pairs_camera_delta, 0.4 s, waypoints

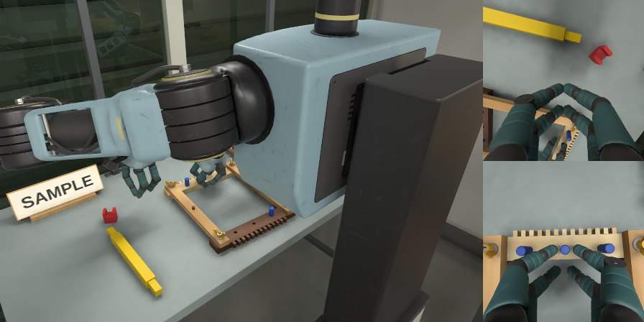R -110 54 1111, -25 61 75, 83 -27 49, 21, tips 19 -16 130, 19 21 131, -19 13 131, -19 -12 131. L -258 73 932, -1 86 51, -79 -31 53, 0, tips 19 6 131, 19 -7 131, -19 -7 130, -19 6 130. Base. Camera 641, 1 -86 -50

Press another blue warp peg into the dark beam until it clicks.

R: position x=+0 y=-3 z=-2 grip=+3 thumb thumb_x=+0 thumb_y=-4 thumb_z=+1 index index_x=+0 index_y=-2 index_z=+1 middle middle_x=+0 middle_y=+5 middle_z=+0 ring ring_x=+0 ring_y=-7 ring_z=+0 | L: position x=+0 y=+0 z=+0 thumb thumb_x=+0 thumb_y=-2 thumb_z=-1 index index_x=+0 index_y=+4 index_z=-1 middle middle_x=+0 middle_y=+4 middle_z=-1 ring ring_x=+0 ring_y=-3 ring_z=-1 | base forward=+0 left=+0 turn_left=+0.0
